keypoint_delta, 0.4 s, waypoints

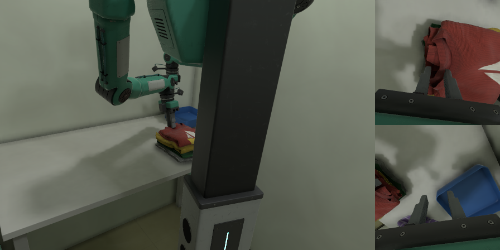R -53 410 1380, 4 100 0, -20 1 98, 38. L -36 500 1189, 21 97 -10, 58 -20 -79, 26. Base. Camera 603, 3 38 92, 100 -9 0

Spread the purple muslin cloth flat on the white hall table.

R500500500 L498496502494506508483501522 B500500500
